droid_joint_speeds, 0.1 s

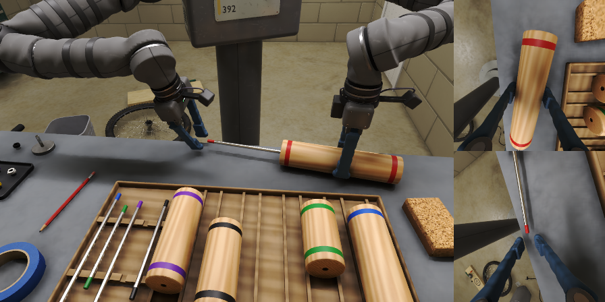R joints 54 65 -69 135 114 -95 37, 312 -191 32, -15 29 -95, 83 -48 -28, 24. L joints 77 33 -87 106 -136 108 -83, 486 107 34, 0 -1 -100, 86 -51 0, 58. Camera 912 -232 475, -76 14 -63, 22 97 -5

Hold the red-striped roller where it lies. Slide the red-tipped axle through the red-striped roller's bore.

[0.00, 0.00, 0.00, 0.00, 0.00, 0.00, 0.00, 1.00, 0.00, 0.00, 0.00, 0.00, 0.00, 0.00, 0.00, 0.61]
